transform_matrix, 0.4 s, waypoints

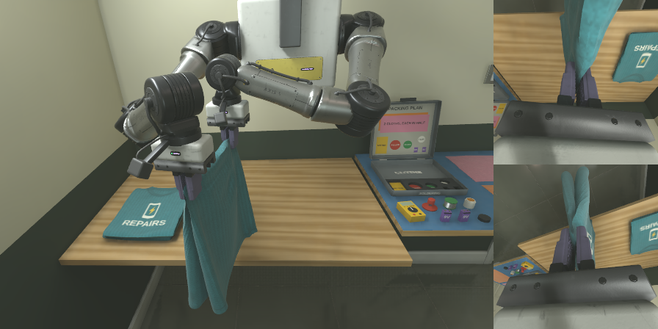R 582 -234 1216, 0 0 -100, -25 -97 0, 7. L 354 -176 1213, 0 0 -100, -24 -97 0, 7. Base. Camera 1034 -102 1497, -89 -5 -46, -2 100 -6
right matrix: 0.969 -0.245 0.004 0.582 -0.245 -0.969 0.002 -0.234 0.003 -0.003 -1.000 1.216; gripper: 0.007
left matrix: 0.971 -0.240 0.001 0.354 -0.240 -0.971 0.004 -0.176 0.000 -0.004 -1.000 1.213; gripper: 0.007
base: 0.000 0.000 0.000

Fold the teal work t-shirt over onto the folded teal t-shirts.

right matrix: 0.969 -0.249 0.003 0.581 -0.249 -0.969 0.003 -0.234 0.002 -0.004 -1.000 1.214; gripper: 0.004
left matrix: 0.971 -0.237 -0.006 0.354 -0.237 -0.971 0.004 -0.176 -0.007 -0.003 -1.000 1.213; gripper: 0.004
base: 0.000 0.000 0.001
